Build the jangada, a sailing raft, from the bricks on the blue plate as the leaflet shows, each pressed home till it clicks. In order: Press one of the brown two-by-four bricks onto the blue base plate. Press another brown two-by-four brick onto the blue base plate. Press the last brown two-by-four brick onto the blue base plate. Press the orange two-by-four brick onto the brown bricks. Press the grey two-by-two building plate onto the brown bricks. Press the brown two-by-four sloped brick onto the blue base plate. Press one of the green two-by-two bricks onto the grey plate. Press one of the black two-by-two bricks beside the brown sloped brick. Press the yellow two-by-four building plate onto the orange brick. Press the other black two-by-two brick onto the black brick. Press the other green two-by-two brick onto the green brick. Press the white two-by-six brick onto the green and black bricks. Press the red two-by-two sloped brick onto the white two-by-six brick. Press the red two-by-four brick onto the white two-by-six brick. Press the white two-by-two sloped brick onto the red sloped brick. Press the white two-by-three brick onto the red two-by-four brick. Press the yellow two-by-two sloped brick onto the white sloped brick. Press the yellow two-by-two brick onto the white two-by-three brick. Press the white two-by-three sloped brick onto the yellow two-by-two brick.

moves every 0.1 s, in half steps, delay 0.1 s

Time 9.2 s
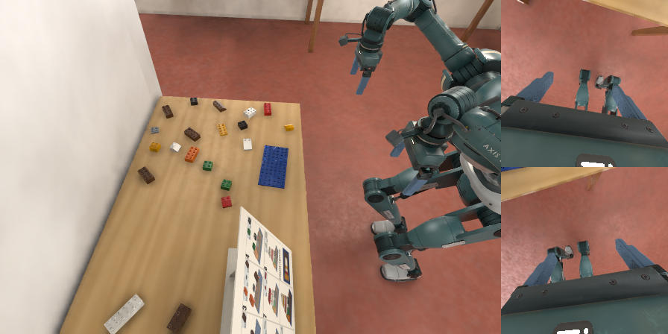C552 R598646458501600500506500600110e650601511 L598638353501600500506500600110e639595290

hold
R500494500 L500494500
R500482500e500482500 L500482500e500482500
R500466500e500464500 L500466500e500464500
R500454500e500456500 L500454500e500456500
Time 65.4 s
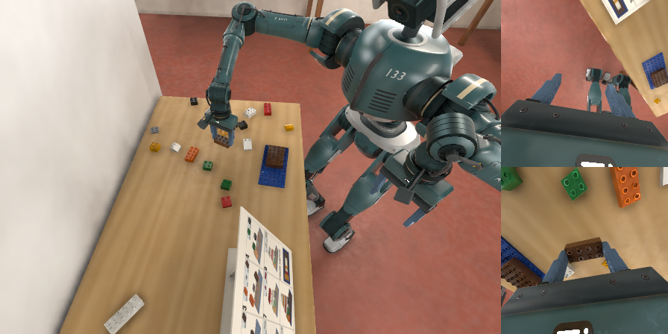C552 R485691425499600500410499543062e497607492 L580630323500600500446500584083e647605304

R608494439499480498500
R608496439499478498500e493492432
R606498439500478500500
R601498443502480499500
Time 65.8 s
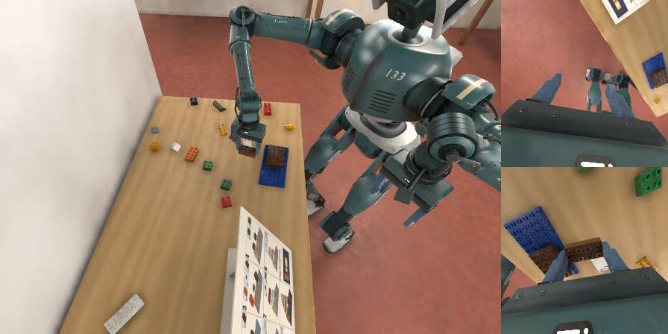C552 R508689412500600500404500528062e496605478 L580630323500600500446500584083e647605304

R587502452501484497500
R569508461499488498500
R541514477498492501500
R514516491
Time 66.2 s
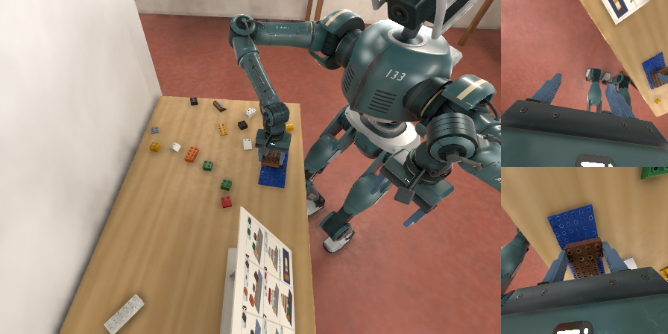C552 R524690402500600500402500518062e496607466 L580630323500600500446500584083e647605304

R502512499
R500508500
hold
hold
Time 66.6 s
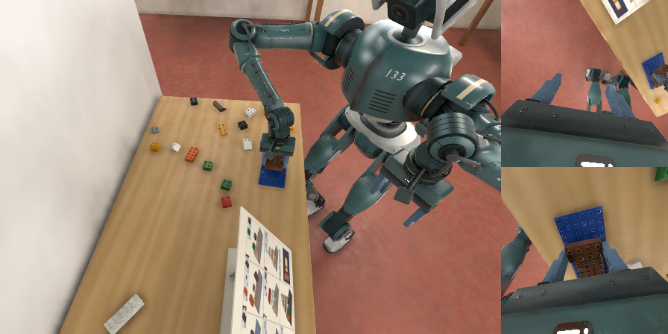C552 R526693401500600500401500517062e497608464 L580630323500600500446500584083e647605304

hold
R499510498501500497500e499500498
R499520498e501506491
R501522502
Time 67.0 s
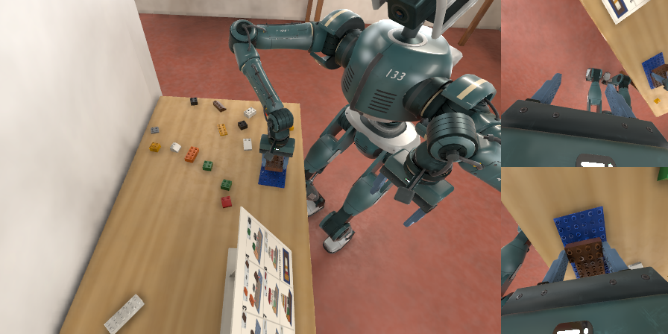C552 R526695401501600500401501517062e497609463 L580630323500600500446500584083e647604304

R499518504
R499514503
R500512500
R500510500
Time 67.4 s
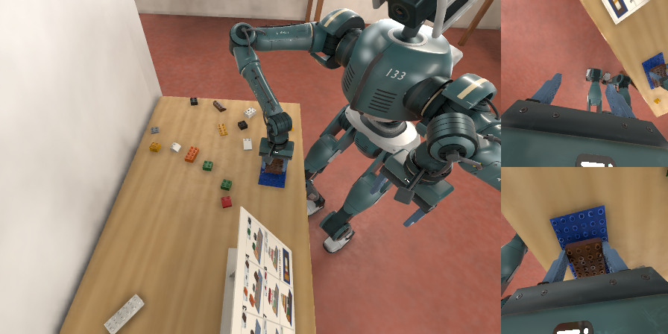C552 R526698402501600500401501517062e497611463 L580630323500600500446500584083e647604304

R500508500
hold
R500504500
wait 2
R500512500
R500520500
R500524500499500498500
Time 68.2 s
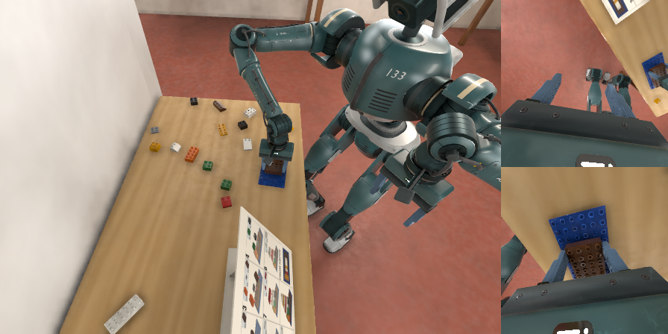C552 R526699402501600500401501517062e497612462 L580630323500600500446500584083e647604304

R500526500
R500522500500500500500
R500522500501500502500
R500512500
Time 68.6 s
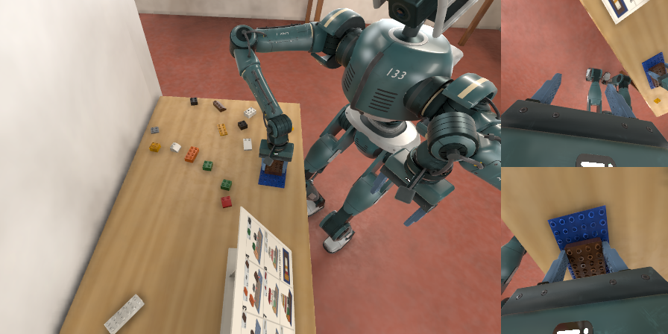C552 R526700402501600500401501517062e497612463 L580630323500600500446500584083e647604304

R501504502500500500500
R500502500
hold
hold
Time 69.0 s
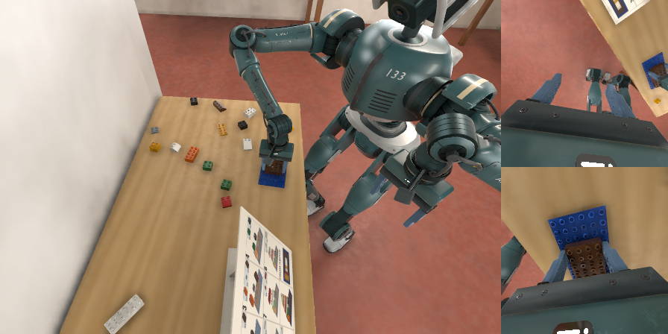C552 R526700402500600500401500517062e497612463 L580630323500600500446500584083e647604304

hold
R500502500502500499510
hold
hold
hold
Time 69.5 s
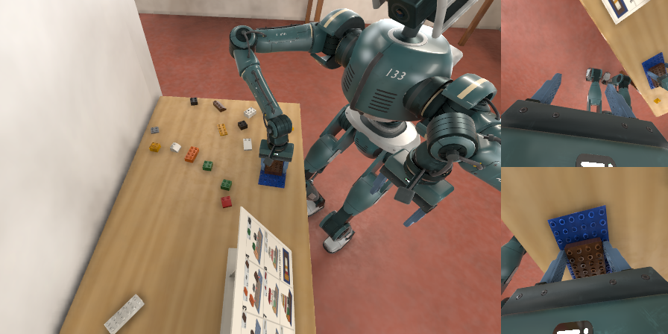C552 R526700402501600501401501517072e497612462 L580630323500600500446500584083e647604304

R501498502
R500486500
R498472501
R482464504
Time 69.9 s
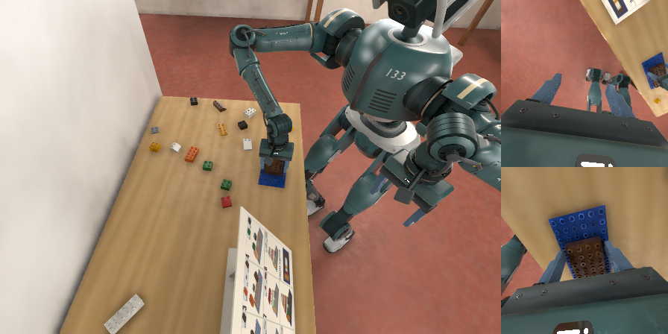C552 R526697402501600501401501517072e497611463 L580630323500600500446500584083e647604304

R463466509
R429476516500504500500e495480546
R400486523e496488554
R386494525500504500500e497498552
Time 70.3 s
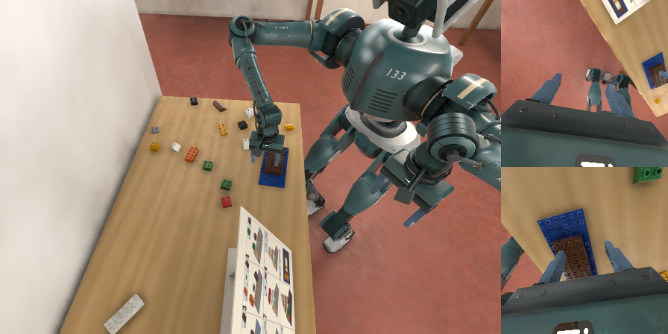C552 R511692405501600500402501519072e496607472 L580630323500600500446500584083e647604304

R382500527500506500500e499502545
R378502528500506500500e500506536
R378500528498506501500e500506525
R380500526499506503500
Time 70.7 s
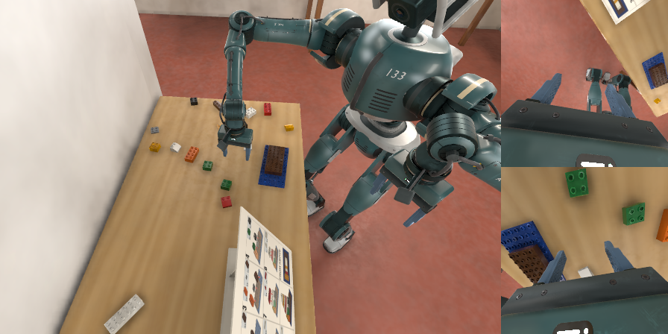C552 R488692411501600500402501522072e496608479 L580630323500600500446500584083e647604304

R380500526501504502500
R382502527501504502500
R386502525499506503500
R402504522
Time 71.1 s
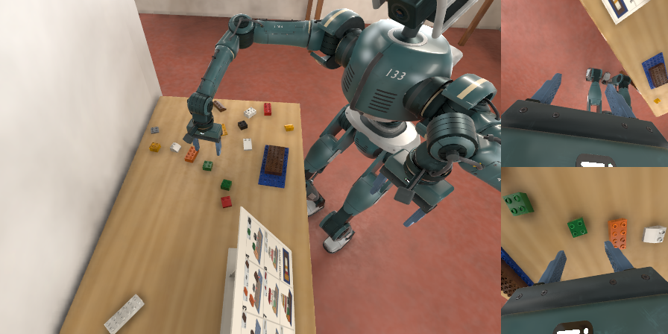C552 R462692417501600500403501526072e495611480 L580630323500600500446500584083e647604304

R422506515501502502500
R454514508501502502500
R482516502
R494512500
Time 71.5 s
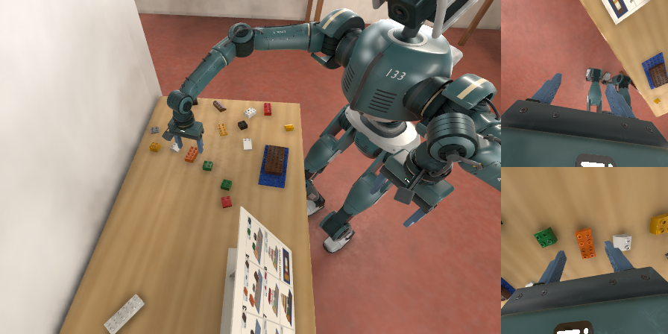C552 R448694420500600500404500528072e495616474 L580630323500600500446500584083e647604304

R499504498
hold
hold
R501514502500500500480
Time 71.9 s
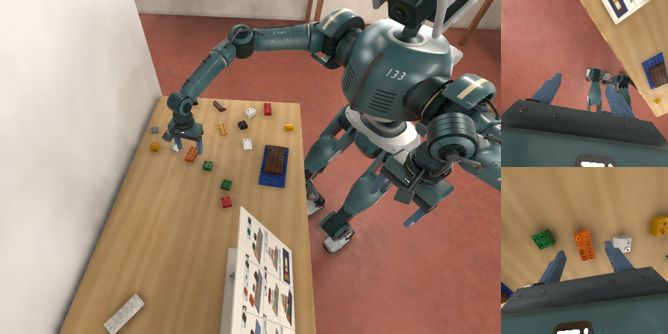C552 R448695420500600500404500528072e496616473 L580630323500600500446500584083e647604304

R501528504e500506494
R503534503e500512494
R500528500e502512495
R500518500e501510496
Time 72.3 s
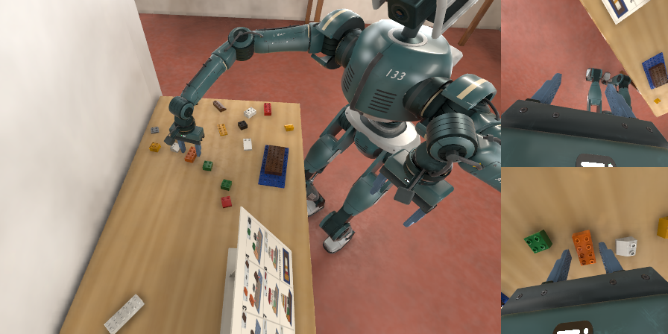C552 R448701421500600500404500528052e496618473 L580630323500600500446500584083e647604304

hold
hold
hold
R500500500500500500460
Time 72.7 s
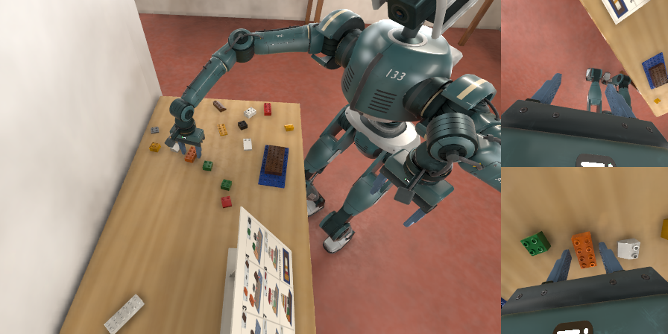C552 R448702421500600500404500528052e496619472 L580630323500600500446500584083e647605304

R500500500500500500460
R500500500500500500460
R500500500500500500460
R500500500500500500466
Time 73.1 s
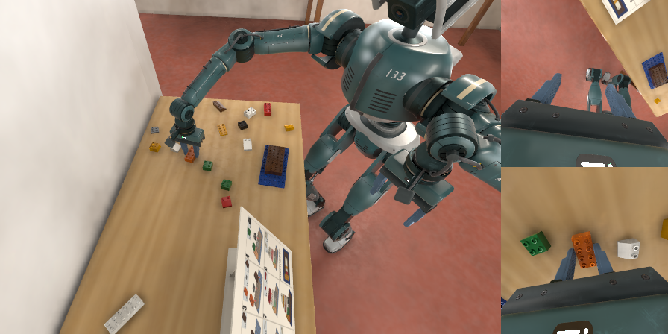C552 R448702421500600500404500528031e496619472 L580630323500600500446500584083e647605304

hold
R500498500
R500486500
R503474501500498500500
R513464502500492500500
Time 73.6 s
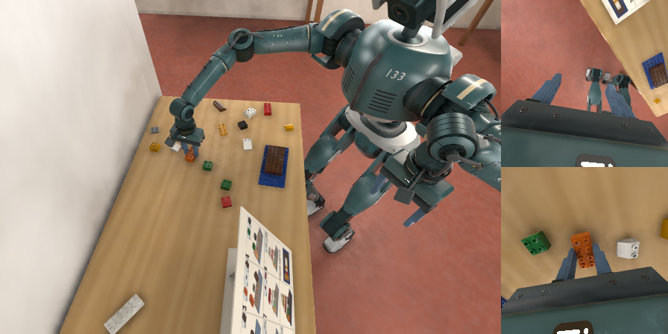C552 R448701421500600500404500528030e496619472 L580630323500600500446500584083e647605304

R528462501500484500500
R554470504502468499500
R580480506502452499500
R600488507500442500500e504476554
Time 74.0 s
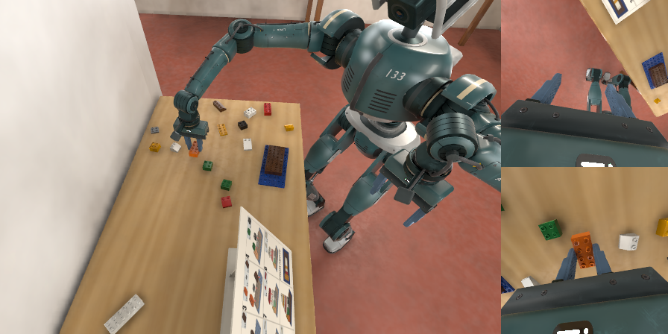C552 R457693421499600500400499510030e496612482 L580630323500600500446500584083e647605304

R613492509499434498500e506474547
R620494509501430497500e507480538
R622494508502428499500
R620492509502428499500
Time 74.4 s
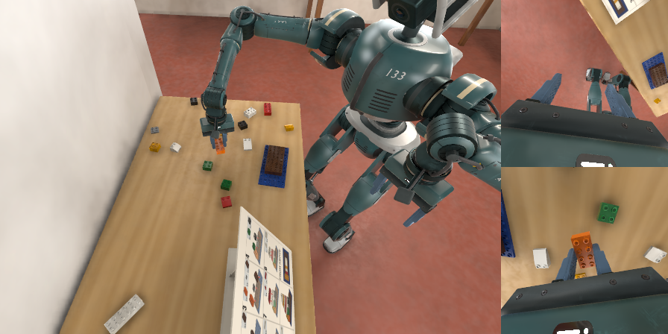C552 R482691423500600500408500461030e497608492 L580631323500600500446500584083e647605304

R619494507502430499500
R619496507502430499500
R619494507501430497500e498490494
R609496508501436497500e497490480
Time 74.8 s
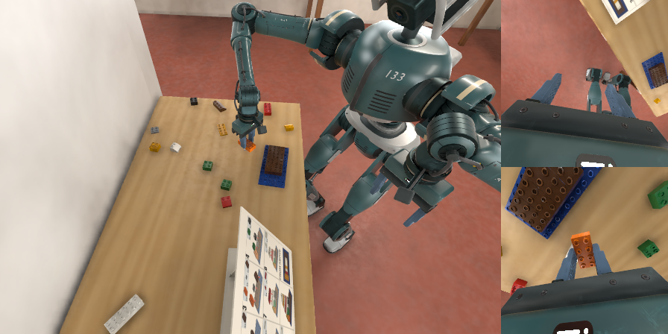C552 R505689424499600500436500423030e498607493 L580630323500600500446500584083e647605304

R598500506500444500500
R578504504500454500500
R559508505502464499500
R533514503501480497500
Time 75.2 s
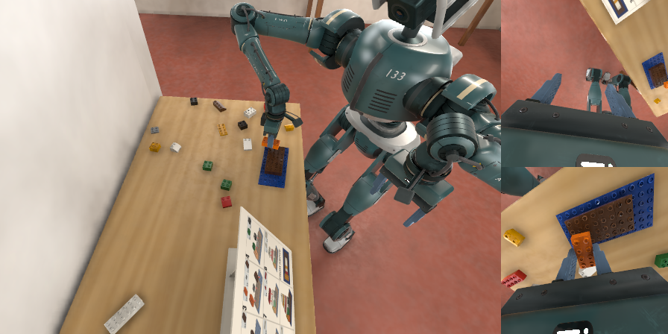C552 R526689425499600500474500403030e497606488 L580630323500600500446500584083e647604304

R513516500
R502512499
R500508500
hold
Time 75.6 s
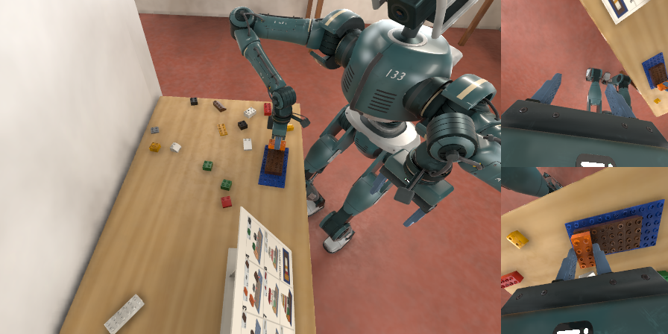C552 R531692425501600500483500401030e496608486 L580630323500600500446500584083e647604304

hold
hold
R500504500
R500510500
R502512499
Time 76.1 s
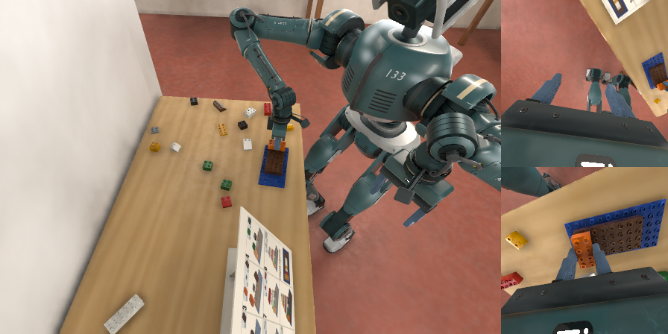C552 R531693425501600500483500401030e496609485 L580630323500600500446500584083e647604304

R499508498498498501500
R500504500
R500502500500500500500
hold
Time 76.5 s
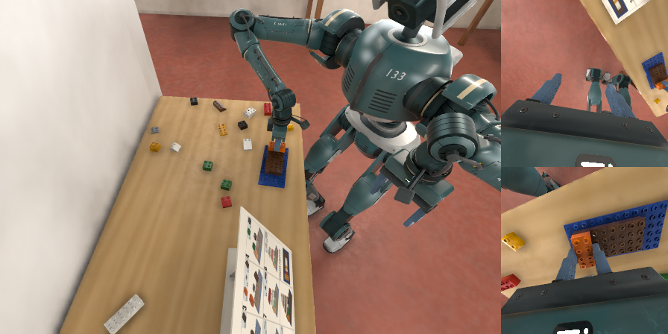C552 R531694425500600499484499401030e496609485 L580630323500600500446500584083e647604304

hold
R500512500
R500520500499500498500
R500522500499500496500
R500522500
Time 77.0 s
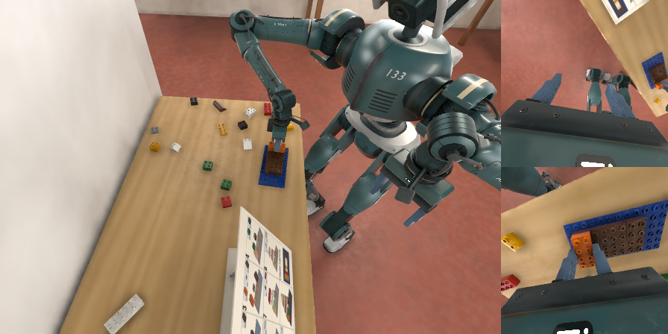C552 R531695425501600499484500401030e496610486 L580630323500600500446500584083e647604304

R500522500500500500500
R500520500501500502500
R500512500
R501504502499500498500
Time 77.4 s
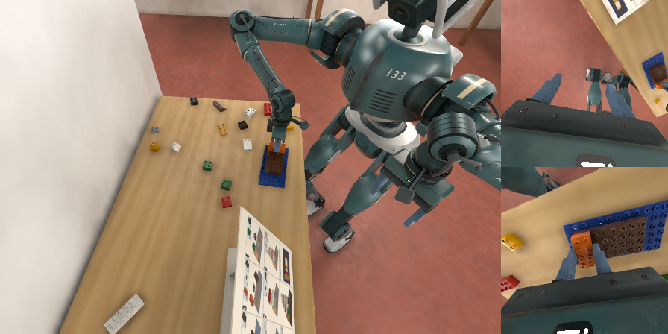C552 R531695425501600500484500401030e496610485 L580630323500600500446500584083e647604304

R501502502
hold
hold
hold
R500502500499502498522
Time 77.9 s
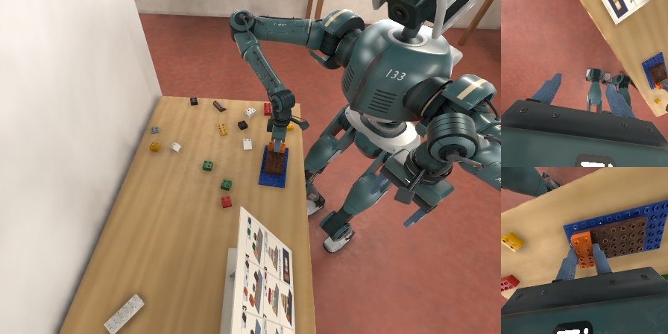C552 R531695425501600499484500401030e496610486 L580630323500600500446500584083e647605304

hold
R500500500500500500500
hold
hold
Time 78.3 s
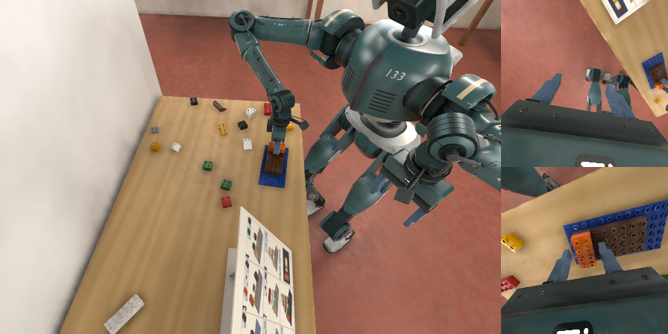C552 R531695425501600500483500401052e496610486 L580630323500600500446500584083e647604304

hold
R500498500
R500486500
R498472501500502500500e502478506
R487466505499510498500
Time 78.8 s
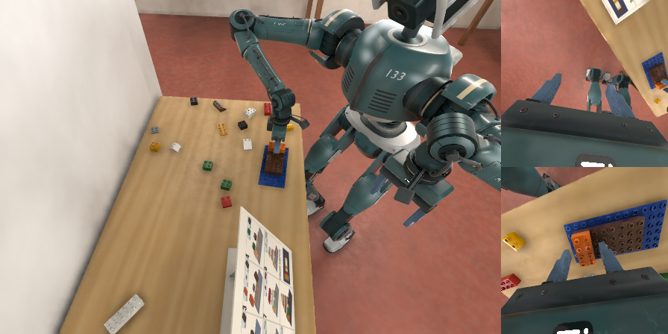C552 R531693425501600499483500401052e496610486 L580630323500600500446500584083e647604304

R471468508498520494500
R443478512497536492500
R419490516497552491500
R399500521493564487500
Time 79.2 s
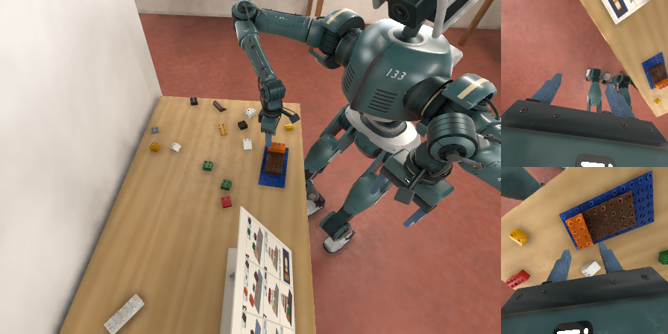C552 R521687427505600497463499407052e498606494 L580630323500600500446500584083e647604304

R388504525491572486500
R383506524490574489500
R383506522488576491500e518506538
R381506523487576492500
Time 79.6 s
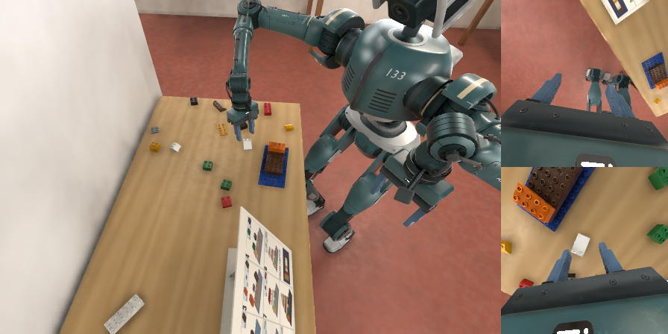C552 R494688433510598485416500446052e504609511 L580630323500600500446500584083e647604304

R379506524487574494500
R379506524486574496500
R376506522485574499500
R375506525485574501500e499504496
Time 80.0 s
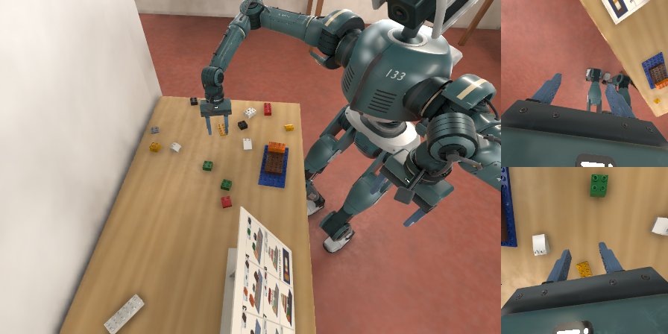C552 R470689438502596472400501493052e505611514 L580630323500600500446500584083e647604304

R375506525486574503500
R375504525485574505500
R375504525486576507500
R374504528489576510500
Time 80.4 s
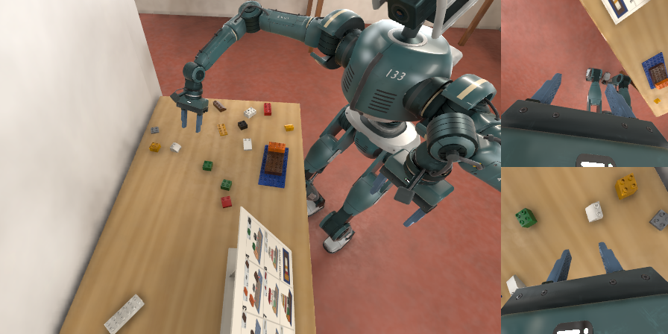C552 R443691444483592466412501548052e504613511 L580630323500600500446500584083e647604304

R374504528489574512500e478506450
R382506527491568512500e479506440
R394504525493562511500
R414506522495552510500
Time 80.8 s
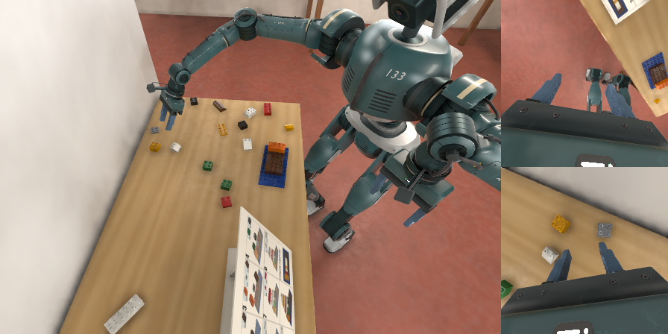C552 R417692451460588476449501586052e500615501 L580630323500600500446500584083e647604304

R436508516497540510500
R462512507500522506500
R485516499501508504500
R497512497501502502500
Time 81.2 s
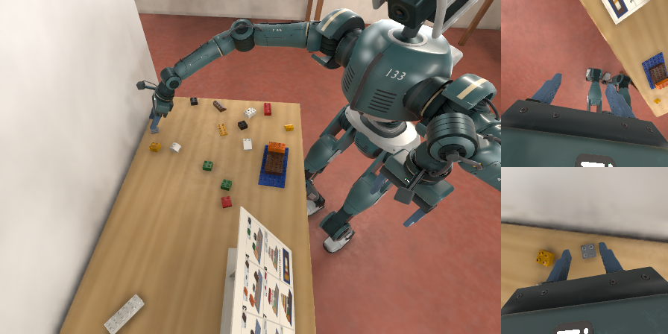C552 R405694455450585486472500596052e497619490 L580630323500600500446500584083e647604304

R499506498
R499504498
hold
hold
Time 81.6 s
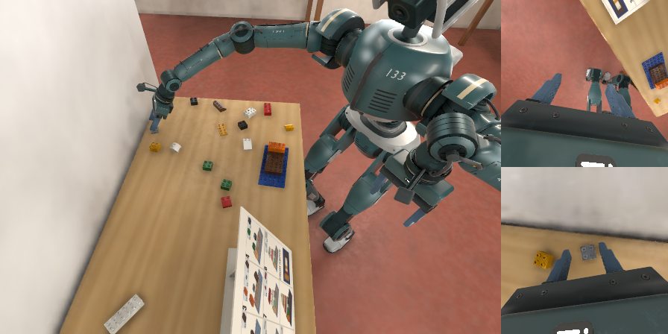C552 R404696454449585486473500596052e497621488 L580630323500600500446500584083e647604304

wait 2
R503506501
R504516505
R503528508
R502534506
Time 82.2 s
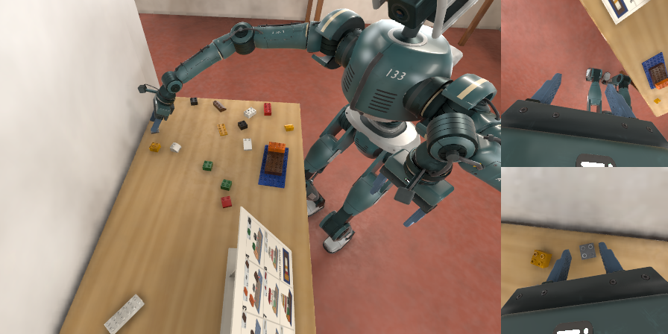C552 R405698455449585486473500596052e497622489 L580630323500600500446500584083e647604304

R503530501500498500500
R500520500
hold
hold
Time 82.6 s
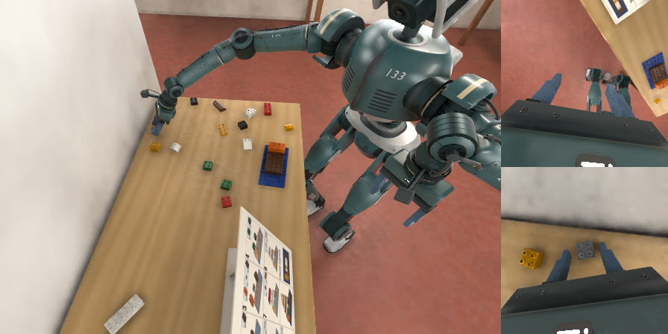C552 R405703455450585485472500596052e497626487 L580630323500600500446500584083e647604304

hold
R501500502500500500460
R501500502500500500460
R500500500500500500460
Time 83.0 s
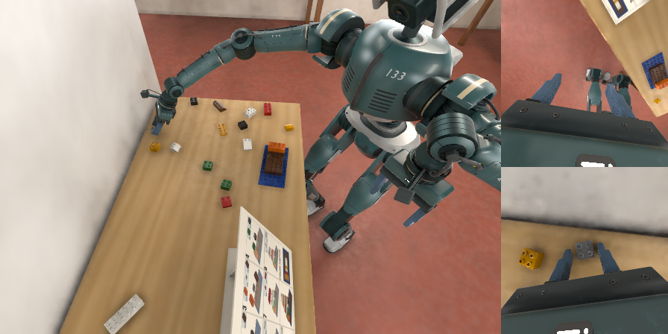C552 R405703456450585485472500596042e497626487 L580630323500600500446500584083e647604304

R500500500500500500463
hold
hold
R500492500
R500478500
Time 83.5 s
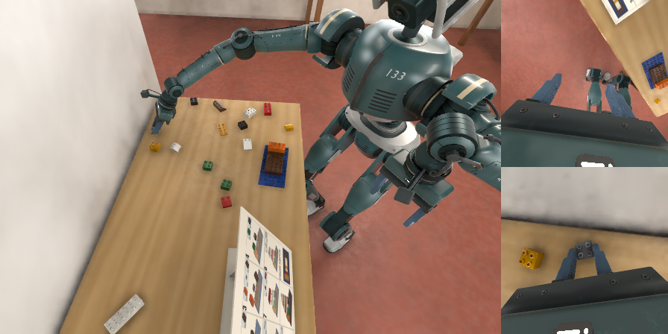C552 R405703455450585485472500596030e497626487 L580630323500600500446500584083e647604304

R507468495500496500500
R524464485500490500500e501460534
R551470471500482500500e503452545
R581482454499470498500
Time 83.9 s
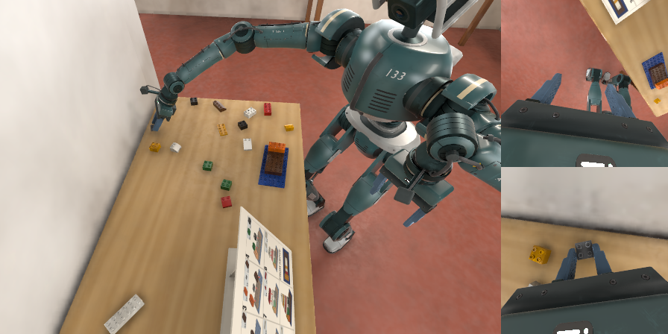C552 R407697454450585484469500595030e497620492 L580630323500600500446500584083e647604304

R603494443499462498500
R613500437500458500500
R616502433500456500500e513482536 Le498500501
R618504433502456499500e509494526
